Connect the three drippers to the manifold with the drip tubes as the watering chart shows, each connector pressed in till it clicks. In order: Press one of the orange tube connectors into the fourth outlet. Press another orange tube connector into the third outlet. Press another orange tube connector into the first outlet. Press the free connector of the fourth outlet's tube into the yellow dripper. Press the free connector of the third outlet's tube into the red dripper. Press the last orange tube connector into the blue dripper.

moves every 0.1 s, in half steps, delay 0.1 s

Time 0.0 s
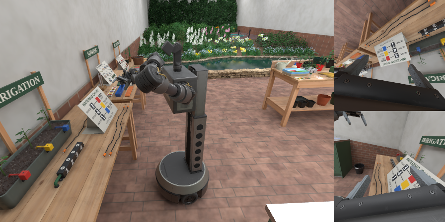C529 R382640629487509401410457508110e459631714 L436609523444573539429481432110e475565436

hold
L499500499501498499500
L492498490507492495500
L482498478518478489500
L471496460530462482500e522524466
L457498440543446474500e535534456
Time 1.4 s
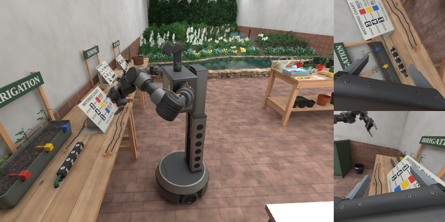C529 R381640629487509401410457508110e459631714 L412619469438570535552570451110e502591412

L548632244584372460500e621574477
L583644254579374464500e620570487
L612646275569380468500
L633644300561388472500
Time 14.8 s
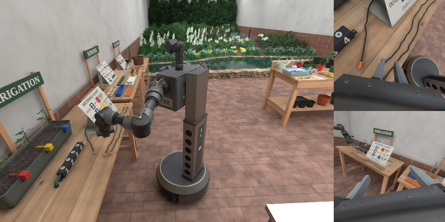C529 R481640719416509447448457574110e597631714 L387684490475582551590500543024e461627434

B498500532
L501500499 B498500536
B497500541
R499500499 L500500497 B496500547
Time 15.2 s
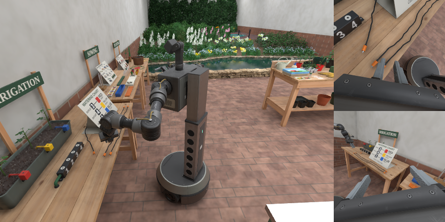C529 R467640713422509438441457569110e584631719 L396684475470582549585500552024e474627428

B496500551
L501500499 B497500555
B496500559
B496500563
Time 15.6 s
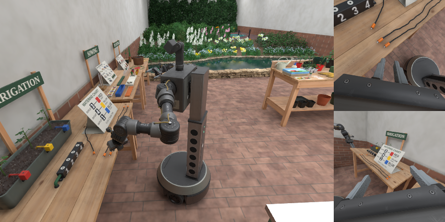C529 R446640700433509427431457558110e561631725 L414684454463582543576500565024e497627420

R500498500 B496500566
L501500499 B495500569
R499500499 B495500573
B495500576
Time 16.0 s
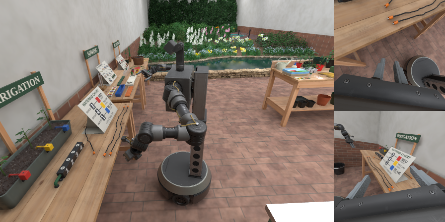C529 R423640679449509415420458543110e532631727 L441685432455582535562500579024e529627416

B495500579
B494500581
B494500583
B494500585
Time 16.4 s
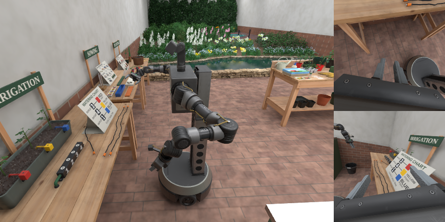C529 R401640650470509405412458523110e496631722 L478685414448582523541500591024e566627419

L503500500 B494500586
B494499587
B494499587
B494499586
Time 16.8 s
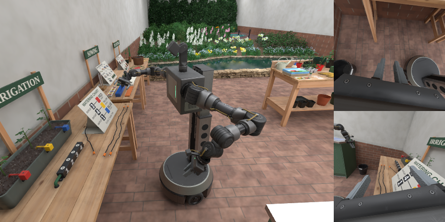C529 R387640613496509400409457500110e460631707 L522685405444582509516500599024e606627433

B494499587
B494499587
B495499586
B495499585
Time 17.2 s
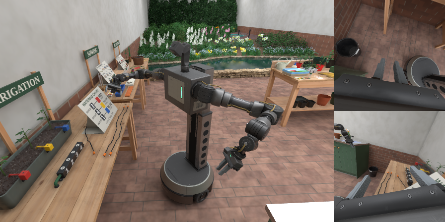C529 R382640573522509403413457476110e429631683 L566685407443582494490500600024e640627456

B494499583
B494499581
L500498500 B495499579
B495499577
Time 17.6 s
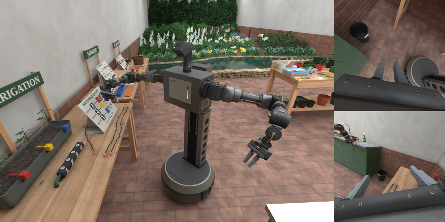C529 R389640532548509413422457453110e401631646 L611684422447582479463500593024e672627494

B495499574
B495499569
B496499567
B496500564
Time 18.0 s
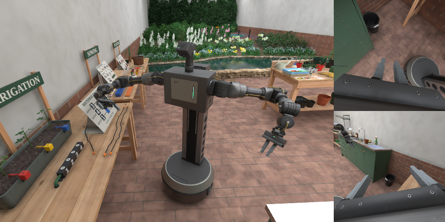C529 R400640505563509423433457440110e391631623 L639684439452582469446500584024e683627517

B496500560
L499500499 B496500556
R499500501 B497500551
B497500547
